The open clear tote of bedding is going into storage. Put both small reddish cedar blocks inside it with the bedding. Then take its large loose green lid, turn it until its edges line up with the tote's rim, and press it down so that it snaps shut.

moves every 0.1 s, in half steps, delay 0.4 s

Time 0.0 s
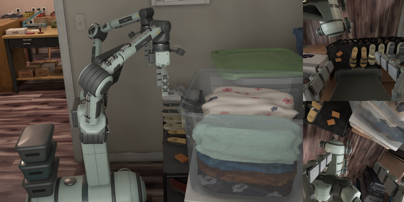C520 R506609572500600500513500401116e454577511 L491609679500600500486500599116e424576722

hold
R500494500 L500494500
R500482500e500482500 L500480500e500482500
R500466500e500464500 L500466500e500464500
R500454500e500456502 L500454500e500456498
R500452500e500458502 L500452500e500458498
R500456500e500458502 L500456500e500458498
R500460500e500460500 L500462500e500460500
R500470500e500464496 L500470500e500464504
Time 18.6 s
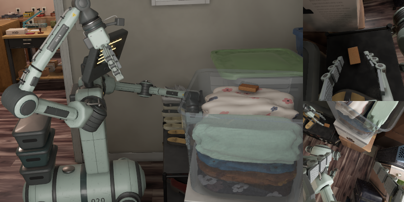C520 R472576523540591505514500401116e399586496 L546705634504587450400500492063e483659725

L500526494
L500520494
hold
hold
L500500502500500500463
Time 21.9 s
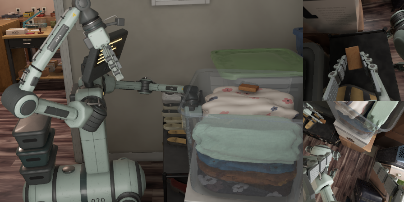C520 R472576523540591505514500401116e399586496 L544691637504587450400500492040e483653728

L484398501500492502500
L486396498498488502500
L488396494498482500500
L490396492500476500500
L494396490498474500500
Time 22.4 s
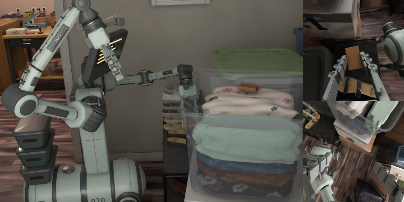C520 R472576523540591505514500401116e399586496 L538660638507587450401500486040e485641730

L496396488498470498500
L498396488498468498500e509428484
L498396486498466500500
L500398486498464500500
L503398484498464498500
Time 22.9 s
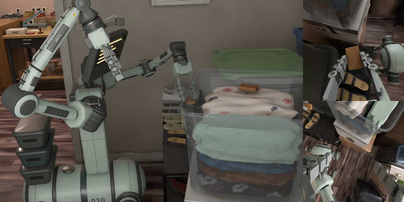C520 R472576523540591505514500401116e399586496 L536633635518586452406500465040e488625727

L503398480498464498500
L505400470498466498500
L511406460498468498500
L520416447498470498500
L526428433498474496500
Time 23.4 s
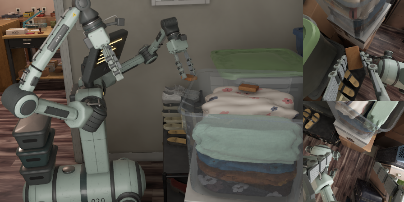C520 R472576523540591505514500401116e399586496 L536601630535585461426500433040e490603719

L533446421498482496500
L539464413498488496500
L543482407496494496500
L545496404
L547502404498502496500
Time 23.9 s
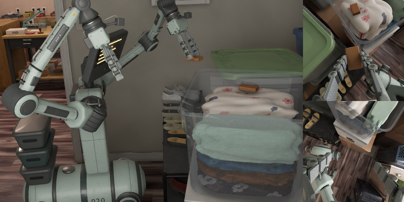C520 R472576523540591505514500401116e399586496 L542582615544585469443500418040e492584696

L545504404498504494500
L545512408
L543522413498502496500
L537536425
L530548441
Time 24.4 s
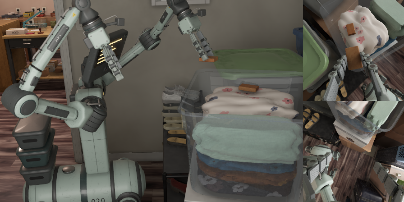C520 R472576523540591505514500401116e399586496 L553580589546583469445500417040e494578669

L528558451498502498500
L524562457
L517554467
L511544478
L506534490
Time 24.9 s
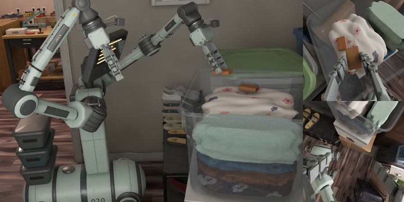C520 R472576523540591505514500401116e399586496 L562590569547582468444500417040e495583651

L502526496
L500514500
hold
hold
hold
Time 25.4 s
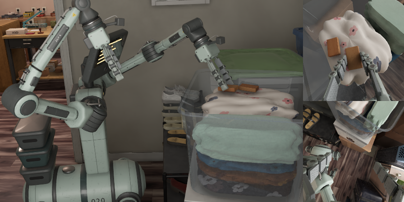C520 R472576523540591505514500401116e399586496 L565603564547582468444500417040e498588650

L500500500500500500515
hold
hold
hold
hold
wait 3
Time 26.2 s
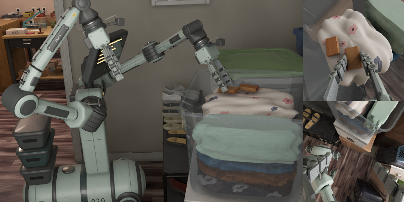C520 R472576523540591505514500401116e399586496 L565603564547582468444500417044e498589650

L500498500
L500482500
L498464502498500500500
L491448516488498500500
L487438532478494497500
L484436547470492497500
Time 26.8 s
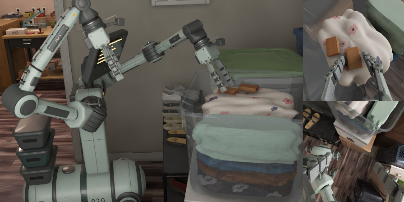C520 R472576523540591505514500401116e399586496 L565601564547582468444500417055e497588650

L482440555466494499476
L482454563464494499500
L479468571462496499500
L479484579462498501500
L481494585464498503500
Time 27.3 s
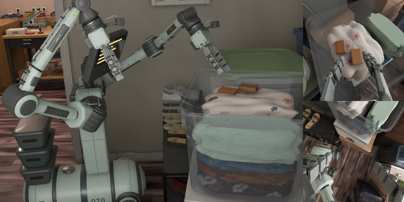C520 R472576523540591506514500401116e399587496 L562585573551573453448483416055e498585667

L481500587464500503500
L481502587464500501500
L483504589464500501500
L483506589464498501500
L487512592464498501500
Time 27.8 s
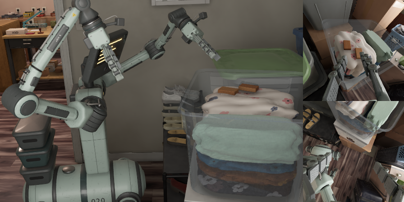C520 R472576523540591506514500401116e399587496 L556580596553551432450454426031e499599701

L491518592464496501500
L497524592464494501500
L499528592464494501500
L503534594464492501500
L509542594464490501500
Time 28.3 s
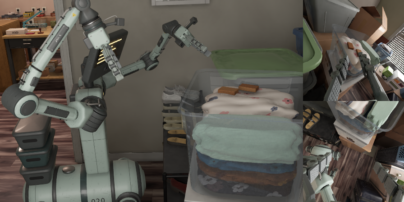C520 R472576523540591506514500401116e399587496 L552582621555525420452432445031e488622727

L513548593466488501500
L517554593468486499500
L519556591468486499500
L519558589468486501500
L521560589470484501500
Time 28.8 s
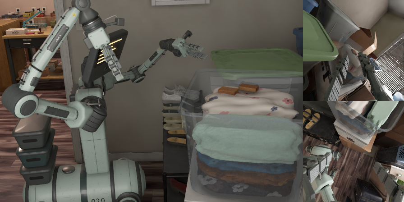C520 R472576523540591506514500401116e399587496 L553592647563497422456416468031e467644744

L521560589470484501500
L521558587470486501500
L521556583470486501500e470602457
L518544565476488499500e479582457
L512530544486492500500e489552470
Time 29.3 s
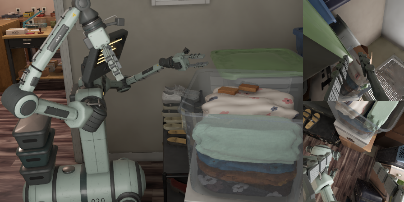C520 R472576523540591506514500401116e399587496 L557608672573476436459409488031e446661747

L507514522492496500500
L504506506
hold
hold
hold
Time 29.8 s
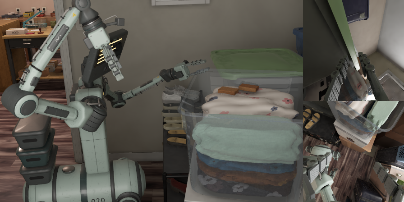C520 R472576523540591505514500401116e399587496 L561618687578465448460408502031e441680738

L510496492
L523490485
L531486479
L533484477
L531486479
L527490483
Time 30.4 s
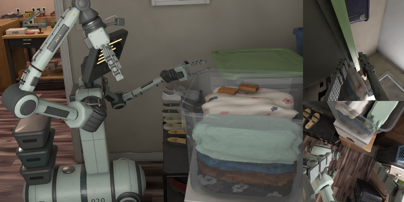C520 R472576523540591505514500401116e399586496 L563617686578465448460408502031e444678739

L525490485
L525488483
L523490485
L518492489
L510496494
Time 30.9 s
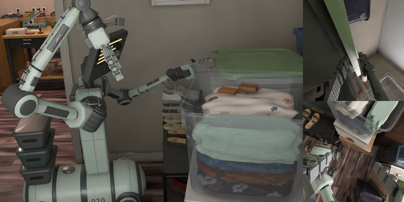C520 R472576523540591505514500401116e399586496 L571613680578465448460408502031e453673739

hold
hold
L498500500500500500469
hold
L500500500
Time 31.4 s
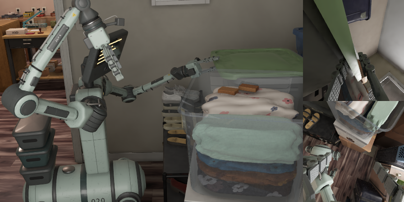C520 R472576523540591505514500401116e399586496 L576611677578465448460408502031e458670738

hold
hold
hold
hold
hold
L500496500
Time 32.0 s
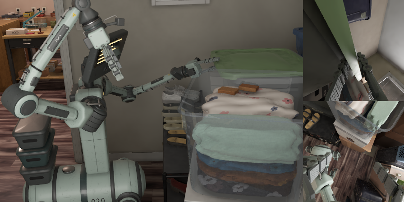C520 R472576523540591505514500401116e399586496 L576611677578465448460408502023e458670739

L500484500500500498500
L500468500500500496500
L496452500500500492500
L492440496500500488500
L488432496500498486500
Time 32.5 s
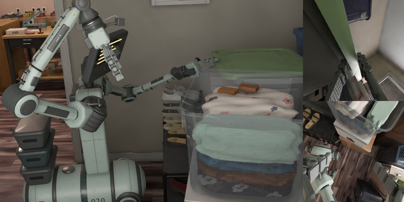C520 R472576523540591505514500401116e399587496 L576610677578466448461408502022e458668740

L482428495
L474424493
L468424493
L472434493
L478450493
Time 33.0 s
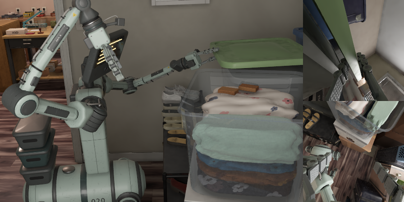C520 R472576523540591505514500401116e399586496 L574596678577462449457410501022e458654745

L488470494
L494486494500500492500
hold
hold
L498494496
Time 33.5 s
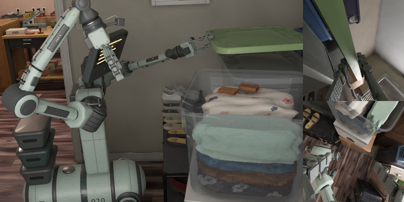C520 R472576523540591505514500401116e399586496 L568582678577463448457410501022e453634751

hold
L496496486500500494500
L491496470500502494500e498458504
Re500500500 L482492445502504494500e498434502
L475490421502506496500e510438494
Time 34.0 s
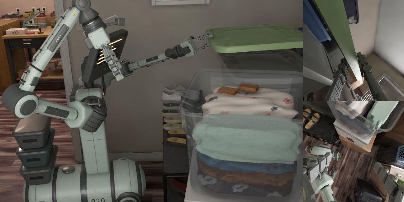C520 R472576523540591505514500401116e399586496 L569582678577462448456410501022e454635751

L475496409502506498500e518440489
L471492403502506498500e527452485
L468492399502508496500e535460479
L469492401502508496500e541466475
L471492401502510496500e543468474
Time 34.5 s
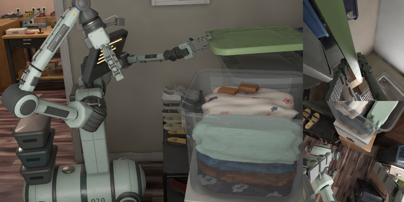C520 R472576523540591505514500401116e399586496 L565582663576462447457410502022e454618750

L471494405502510496500e543464468
L469494405502510494500e547468462
L471496407502506496500e550470458
L473494405500506498500e552468452
L471494405500510496500e550468446
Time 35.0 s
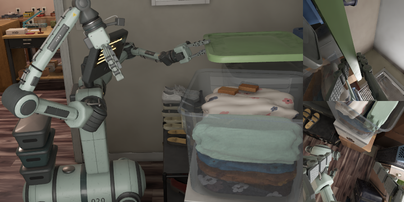C520 R472576523540591505514500401116e399586496 L557582636574465442459409503022e464604742

L471494405500510494500e550472442
L473496409500506496500e548472436
L473496407502506498500e544470432
L471494405502508496500e545476430
L473496407500508496500e543480425
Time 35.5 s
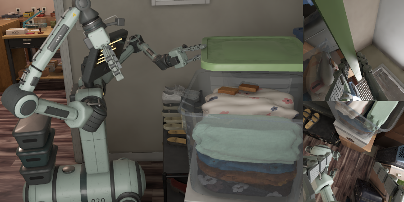C520 R472576523540591505514500401116e399586496 L548581608571467438461408505022e477592728

L473498407500506498500e539482421
L471496407500506498500e533482419
L471494407500506496500e529486417
L473496407500508496500e527490415
L473498407500508496500e521490415
